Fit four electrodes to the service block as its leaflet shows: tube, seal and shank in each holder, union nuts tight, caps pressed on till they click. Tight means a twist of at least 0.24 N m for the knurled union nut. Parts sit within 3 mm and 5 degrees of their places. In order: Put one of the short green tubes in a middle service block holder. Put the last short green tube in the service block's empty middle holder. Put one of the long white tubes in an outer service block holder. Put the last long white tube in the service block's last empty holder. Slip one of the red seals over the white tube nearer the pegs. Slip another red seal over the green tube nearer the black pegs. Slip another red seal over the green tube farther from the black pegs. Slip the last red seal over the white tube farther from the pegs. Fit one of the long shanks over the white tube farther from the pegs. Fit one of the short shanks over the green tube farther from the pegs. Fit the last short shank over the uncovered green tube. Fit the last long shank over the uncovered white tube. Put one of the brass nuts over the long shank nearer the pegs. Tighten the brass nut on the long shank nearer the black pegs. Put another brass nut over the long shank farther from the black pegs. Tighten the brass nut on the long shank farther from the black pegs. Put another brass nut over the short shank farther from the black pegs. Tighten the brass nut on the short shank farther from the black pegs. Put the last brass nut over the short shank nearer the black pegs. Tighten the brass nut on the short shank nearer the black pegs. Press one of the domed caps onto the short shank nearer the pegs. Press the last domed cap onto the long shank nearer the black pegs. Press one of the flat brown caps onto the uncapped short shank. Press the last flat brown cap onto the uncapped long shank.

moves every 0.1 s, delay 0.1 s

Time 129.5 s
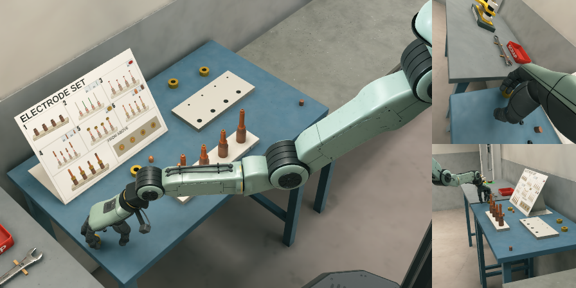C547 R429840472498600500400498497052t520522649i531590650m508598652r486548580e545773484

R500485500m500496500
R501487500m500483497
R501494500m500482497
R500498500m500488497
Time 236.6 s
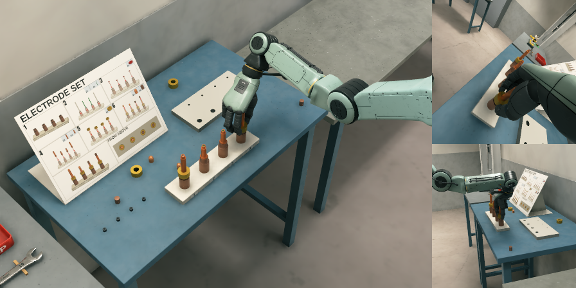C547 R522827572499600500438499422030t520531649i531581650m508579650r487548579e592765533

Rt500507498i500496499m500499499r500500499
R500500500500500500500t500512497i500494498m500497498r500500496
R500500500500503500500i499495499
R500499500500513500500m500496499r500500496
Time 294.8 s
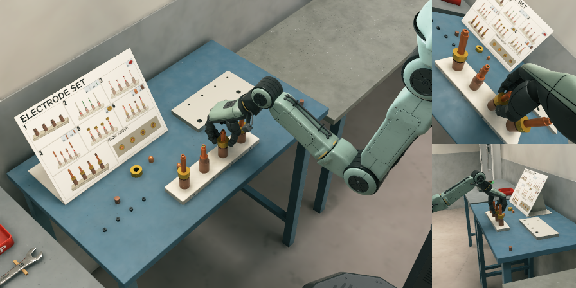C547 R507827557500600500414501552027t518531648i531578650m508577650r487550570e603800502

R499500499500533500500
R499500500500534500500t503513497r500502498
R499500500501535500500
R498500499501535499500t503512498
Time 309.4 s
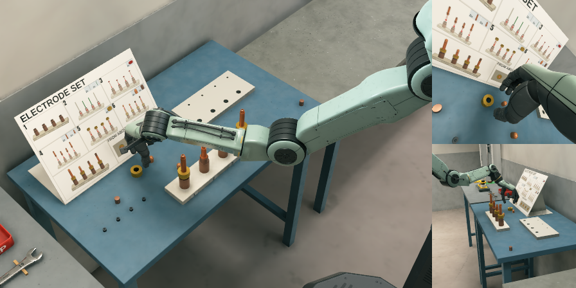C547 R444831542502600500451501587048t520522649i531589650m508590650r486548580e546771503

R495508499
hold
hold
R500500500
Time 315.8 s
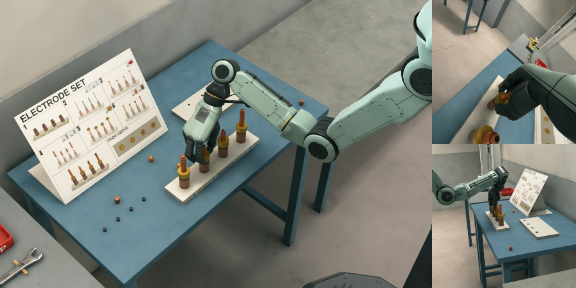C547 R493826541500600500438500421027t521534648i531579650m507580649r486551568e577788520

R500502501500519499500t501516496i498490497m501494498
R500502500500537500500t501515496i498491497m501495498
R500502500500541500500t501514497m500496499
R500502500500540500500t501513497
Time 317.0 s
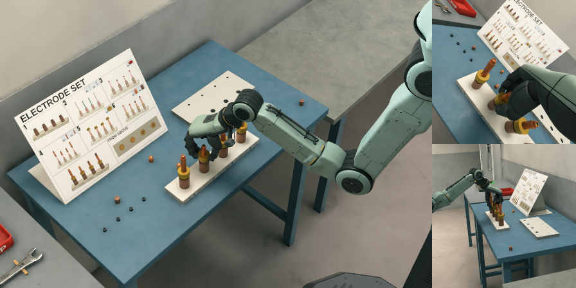C547 R493826541501600500411501545027t520533649i531579649m508579649r486551568e596799500

R499502501501534500500
R499501501501535500500
R499501501501536500500t502513497m500497499
R499502501501537500500t501510498i499495499m500498500
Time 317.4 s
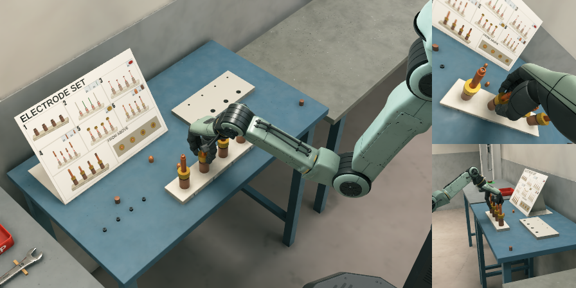C547 R493826540500600499444501583027t520532649i531578649m508579649r486551568e592798498

R499502501500539500500t501503500i500498500m500499500
R500501501500535499500t501500500i500501500m500501500
R500501501501507499500t501500500
R500501501500476500500t501500500i500501500m500501500
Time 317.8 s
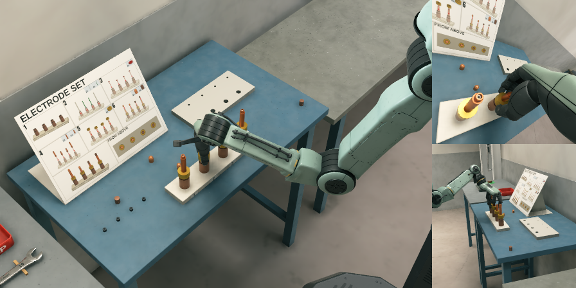C547 R493826541500600500496500600029t519531649i531579650m508580649r486551568e580794497

R501500501500463500500t501500500i500502500m500501500
R502499501500462500500t500498500i500504500m500503500
R501499501500464501500t499497499i500504500m500503500
R499500500500465501500t499497499
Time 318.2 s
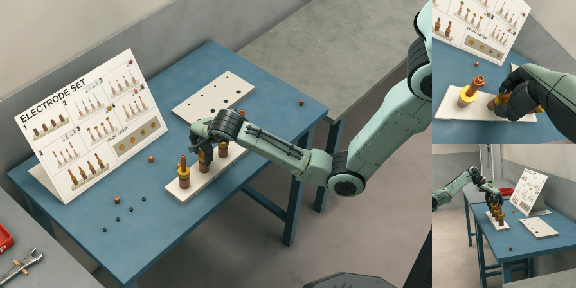C547 R493827541501600500452501588033t520529649i531581649m508582649r486551568e590797498

R499500500500466501500i500502500m500501500r500498505
R500499500499468501500m500501500r500499506
R501499500499469501500i500501500m500501500r500499506
R501499501500468501500m500501500r500499506
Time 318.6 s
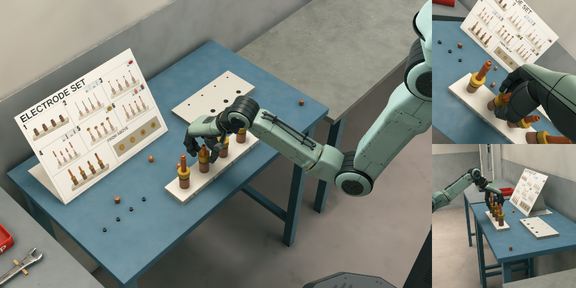C547 R493827541501600500415501552039t520526648i531584650m508584649r486550572e596799500

R500500501500468501500r500499505
R499500500499467500500i500501500r500499504
R500499500499466500500
R500499500499464500500
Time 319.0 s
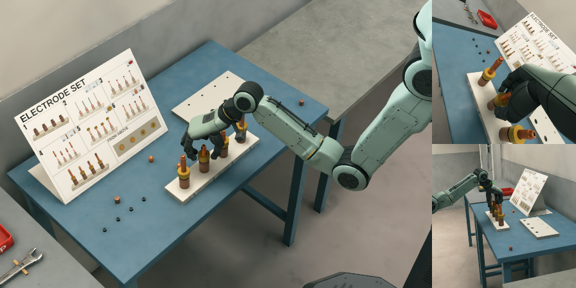C547 R493827541500600501400500505040t520526648i531585650m508585649r486549579e594798504

R500500500499462500500
R500499500499461500500t500501500m500499500
R500499501499460499500t500504500i500496500m500496500
R500499500499462499500
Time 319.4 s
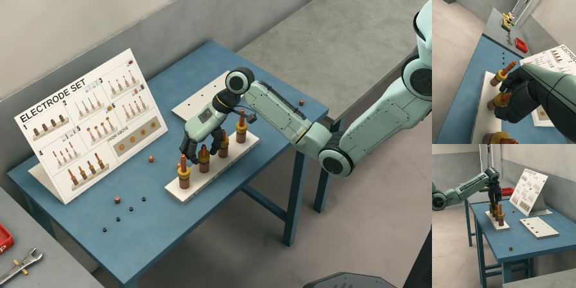C547 R493826541499600501414500449040t520526648i531586650m508585649r486548579e585793514

R500499500499476499500t500504500i500496500m500496500
Rt500503500i500496500m500496500
Rt500503500i500496500m500496500
R500499500500500500500t500498500i500501500m500496500
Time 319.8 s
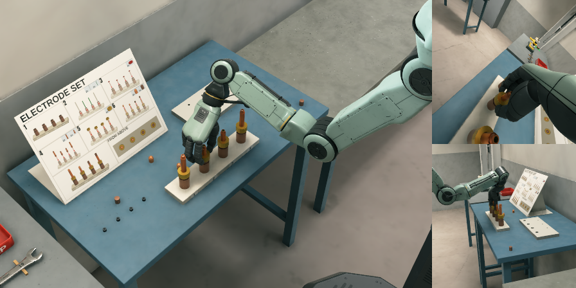C547 R493826541500600500438500421031t520530648i531581650m508580649r486548579e576788520

Rt500502500i499500500m500499500
Rt501508498i499497499m500498498r500500497
R501500500500503500500t500507499m500498499r500500496
R501500500500518500500t500505499
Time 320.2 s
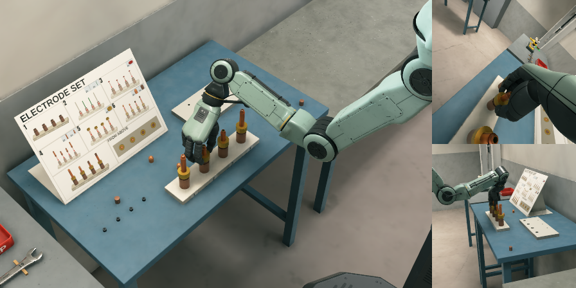C547 R493826541500600500438500421030t520531648i530581650m508579650r486548579e576788520

R500500500500534500500t501506499m500497499r500500497
R500500499500540500500t501507499r500500497
R500500499500540500500t502508498i500496499m500496498r500500497
R500500499501539501500t502510498r500501497
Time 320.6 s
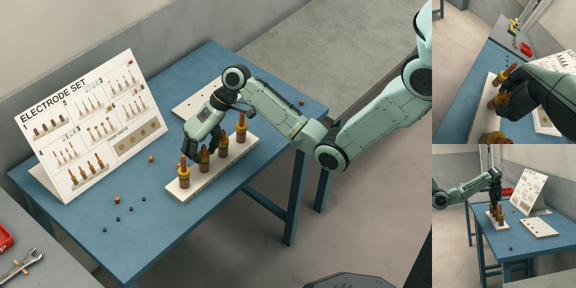C547 R493826541501600500411501454029t519531648i531580649m508578649r486548574e585793513

R500500499501537501500t503511498i499495499m500495499r500501497
R500499499501535500500m500496499r500501497
R499500499501534500500t503512498i499495499m500495499r500501497
R499500499501532501500i499494499r500501498
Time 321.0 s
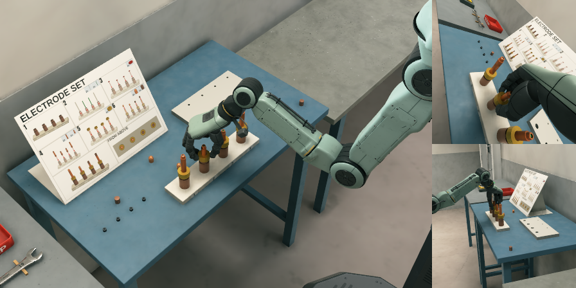C547 R493826541501600500400501510028t519532648i531580650m508578649r486550570e594798504

R499500499500532501500r500502499
R499500499500532500500
R499500499501532499500
R498500499501533499500
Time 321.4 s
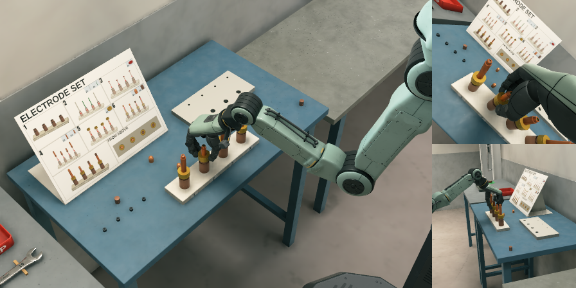C547 R493826541500600499417500556028t519531649i530579650m508578650r486552568e596799499

R498500499501534500500
R498500499501536500500
R498500500500537500500t503509498i500496499m500497499
R498500500500539499500t501503500i500499500m500499500
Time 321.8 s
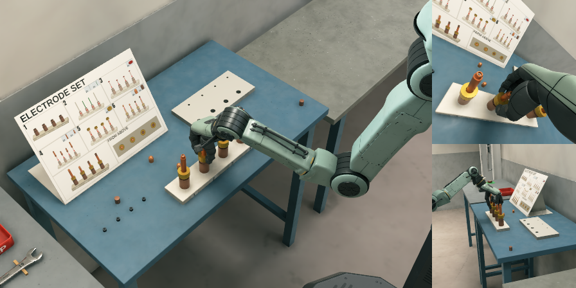C547 R493826541500600500457500590028t518531649i530579650m508578650r486552568e590797497

R498500500500535499500t501500500i500501500m500501500
R498500500501506499500t501500500
R498500500500475499500t501500500i500501500m500501500
R501500500500463499500t501500500i500502500
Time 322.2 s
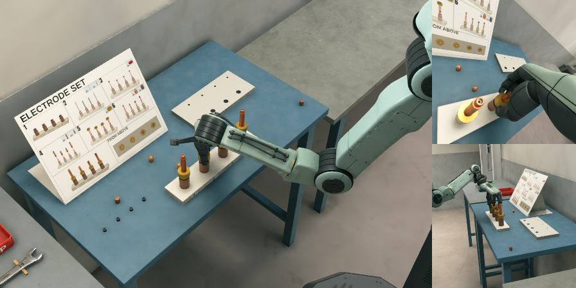C547 R493826541500600500493500600031t518529649i531580650m508579650r486552568e581794497

R502499500500462500500t500498500i500504500m500503500
R500500500500463501500t500496500i500505500m500506500r500499503
R499501500500464501500t500497500r500499506
R500501500500466500500t501499500r500499506
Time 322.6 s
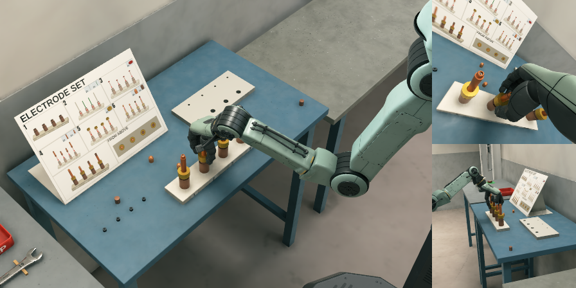C547 R493826541500600500441500581037t519527649i531584650m508583650r486551569e592798498

R501500500500468500500r500499506
R501500500499468500500r500498505
R500500500499468501500r500498504
R499500501499468501500
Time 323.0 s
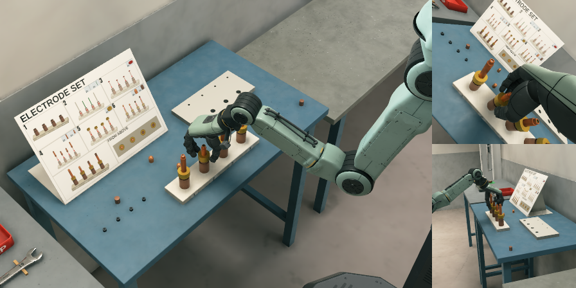C547 R493826541501600500409501542040t519526649i531585650m508585650r486549577e596799500

R500500500499467500500r500500501
R500500500500465500500r500500501
R500500500500464500500
R500500500499462499500
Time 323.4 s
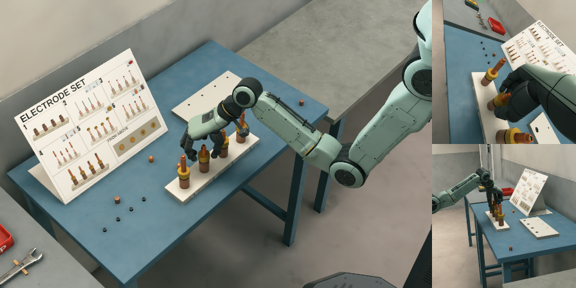C547 R493826541500600501400500492040t519526649i531585650m508585650r486548579e592797506

R500500501499461499500t500503500i500499500m500498500
R500500501499459499500t500506500i500495500m500495500
R500499500499461499500t500506500m500495500
R500499500499476500500t500506500i500495500m500495500
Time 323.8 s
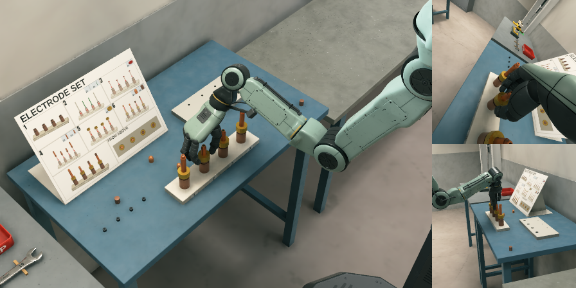C547 R493827541500600501423501437035t520529649i531584650m508583650r486548580e582791516

R500499500499492500500t500501500i500495500m500495500
Ri500501500m500495500
Rt500506498i500499499m500499499
R500500500500503499500t501511497i499496499m500497498r500501497
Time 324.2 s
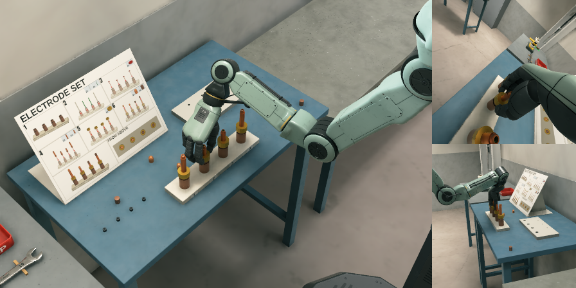C547 R493826541500600500438500422030t520530649i531580650m508578651r486548580e577788520

R500500500500518499500t501512497r500500496
R500500500500534500500t501510498m500496498
R500499499501540501500t501511498i499496499r500500497
R500500499501540501500t501512498i499495499m500496499r500500497
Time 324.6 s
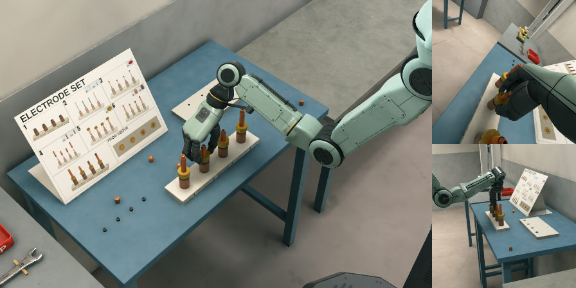C547 R493826541501600499419500441028t520532649i531580650m508578650r486548576e582791516

R499500499500538500500t501513497i499494498m500495498r500500497
R499500500500536500500t502514496r500501497
R499500500501535501500r500501497
R499499500501534501500r500501497
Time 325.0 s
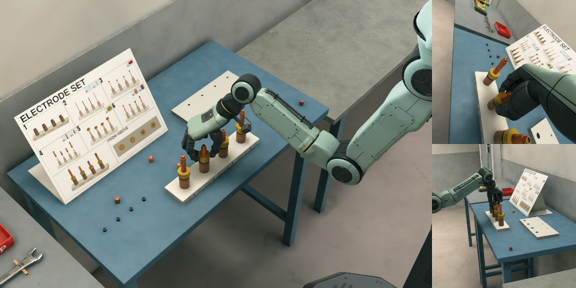C547 R493827541501600499400501496027t519532649i530579649m508578649r486549572e592797506

R499499500501533500500t502514497r500501497
R499499500501532500500
R499499500501532500500
R499499500501532500500r500501499
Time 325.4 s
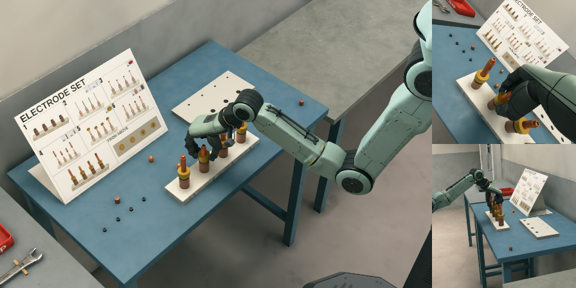C547 R493827541500600499411500545027t519532649i530579649m508578649r486550569e596799500

R498499500501533500500
R498499500501534499500
R498499500500536499500
R498499501500538500500t503511498i500496500m500496499
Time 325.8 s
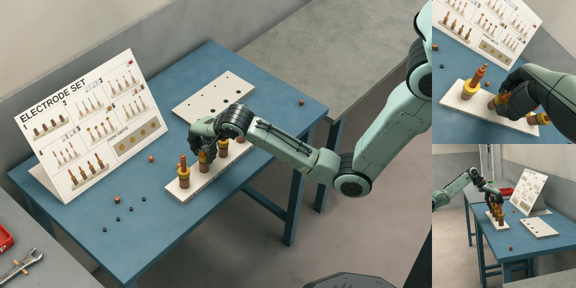C547 R493827541500600500444500583027t518532649i530579649m508578649r486551568e592798498

R499499501501539499500t501504500i500499500m500499500
R499499500501534499500t501500500i500501500m500501500
R498500500500506499500
R499500501500476499500t501500500i500501500m500501500
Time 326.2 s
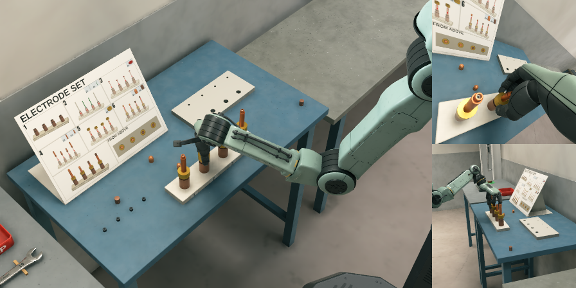C547 R493826541499600500497500600029t518531649i531579650m508579650r486551568e580794497

R501499501500463499500t501500500i500502500
R502499500500461500500t500498500i500504500m500503500
R501500500500463501500t499496499i500505500m500505500r500499503
R500501500500465500500t500497499r500498507
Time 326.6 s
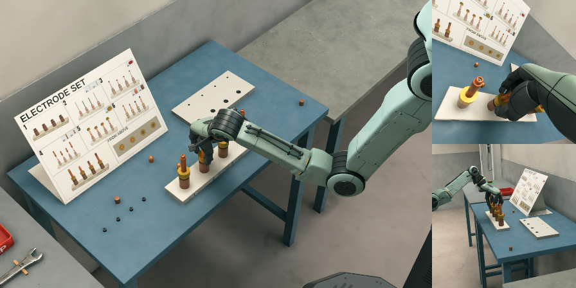C547 R493826541501600500452501588033t519528649i531582650m508581650r486551568e590797498

R500501500500466500500m500503500r500497508
R500500500500468501500t501500500r500499507
R501500500499468501500r500500505
R501500501499468500500t500501500r500500503
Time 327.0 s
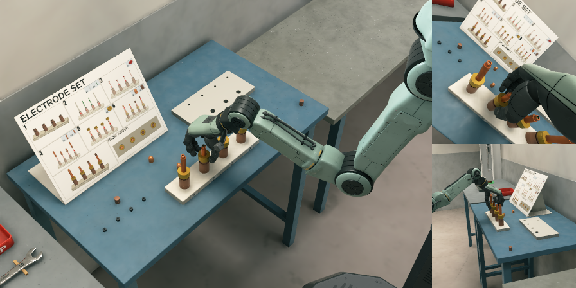C547 R493826541500600501415500553040t519526648i531585650m508586650r486548576e596799499

R500501501500468500500
R500501500500467500500
R500501500499465500500
R500500500499464500500
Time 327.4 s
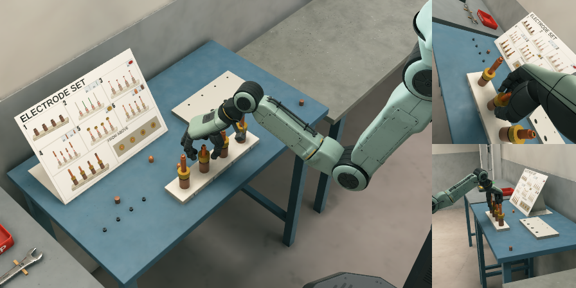C547 R493827541500600501400500505040t519526648i531585650m508586650r486548579e594798504

R500500500499463499500
R500500500499461499500t500501500i500499500m500498500
R500500500499459499500t500505500i500496500m500495500
R500499500499461499500
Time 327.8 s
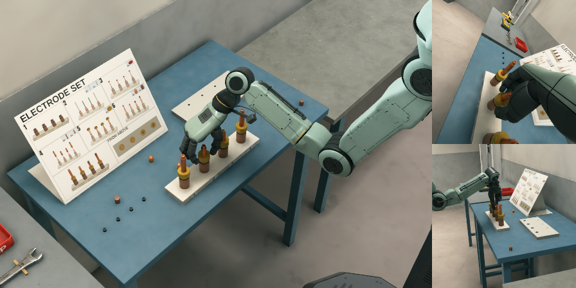C547 R493827541500600501413500450039t519527648i531585650m508585650r486548579e585793514

R500499501499476500500t500504500i500496500m500495500
R500499500499492500500t500499500i500496500m500495500
Ri500496500m500495500
R500500500500500499500t500503500i499500500m500500499
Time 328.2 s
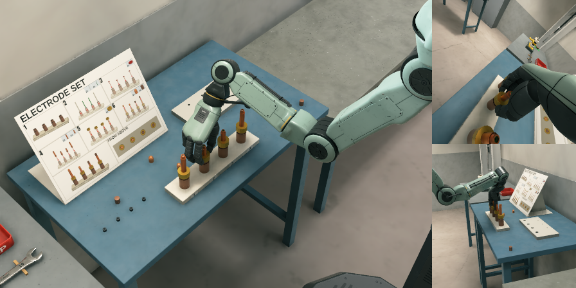C547 R493826541499600500438500422031t519530649i531581650m508579650r486548579e577788520

Rt501508498i499499499m500498498r500500498
R501500500t501513498i499496499m500496498r500500496
R501500500500503500500t501512497i500494498m500494498
R500500499500518500500i500494499r500500497
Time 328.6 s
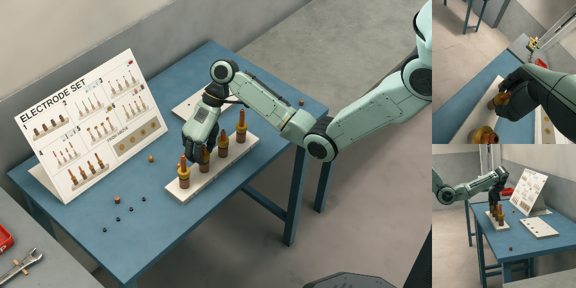C547 R493826541500600500438500422029t519531648i530580650m508579649r486548577e576788520

R500500499500534500500t501511498i499493499m500493498r500500497
R501499499500540500500i499494499m500495499r500500497
R500500499501540500500r500501497
R500500499501538501500t503512497m500494498r500501497
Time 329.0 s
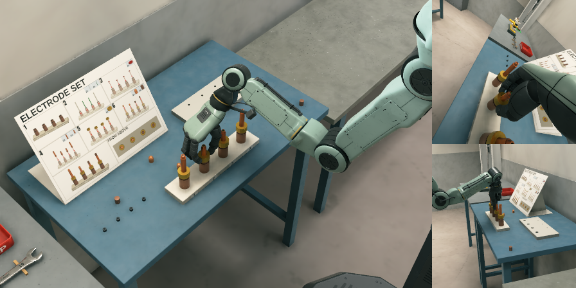C547 R493826541501600500411500454028t518532648i531579650m508578650r487548573e585793513

R500500499501537501500
R500500499500535500500r500501497
R500500499500534500500
R499500499501533500500
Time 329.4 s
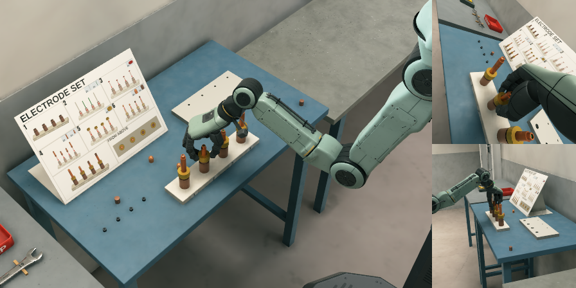C547 R493826541501600499400501509028t518531648i531579650m508578650r486550569e594798504

R499499499501532500500t504512497r500502499
R499500499501532500500
R499500499501532500500
R499499499501533500500
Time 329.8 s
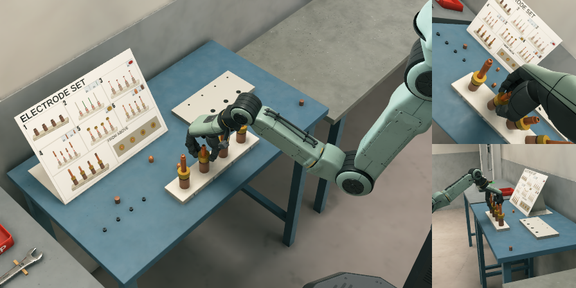C547 R493827541500600499417501556028t518531648i531579650m508577649r486552567e596799499

R498500499501534500500
R498500499500535500500
R498499500500537500500t503510498i499497499m500497499
R498500500500539499500t501503500i500499500m500499500
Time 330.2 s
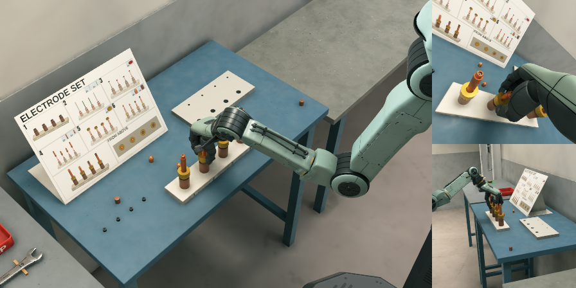C547 R493827541500600500456500590028t518531648i531579650m508577649r486552567e590797497

R498499500500535499500t501500500i500501500m500501500
R498499500501507499500t501500500
R499500500501476499500t501500500i500501500m500501500
R501500500500463500500t500499500i500502500
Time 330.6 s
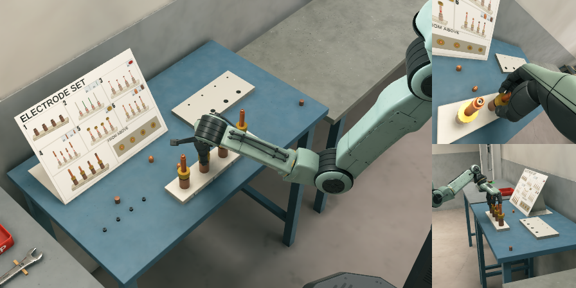C547 R493827541500600500493500600031t519529649i531579650m508579650r486552567e581794497

R502499500500461500500t499497499i500504500m500502499
R500499500500463500500t499496499i500504500m500504499
R499501500500465500500t500498500i500503500m500505500r500499503
R499501500499467500500t500500501i500502501m500504501r500499506
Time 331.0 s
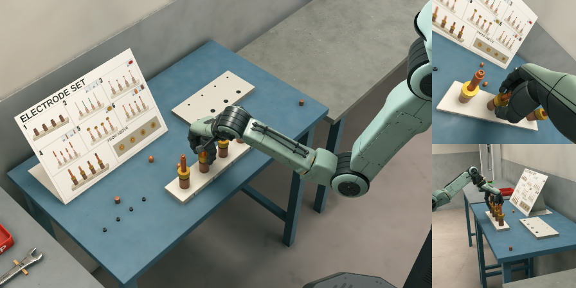C547 R493826541501600500441500580037t519526648i531583650m508581649r486552567e592798498

R500500500499468501500t501501501r500499506
R501500500500468501500i500501500r500499506
R501500501500468501500r500498505
R500500501499467500500r500498505
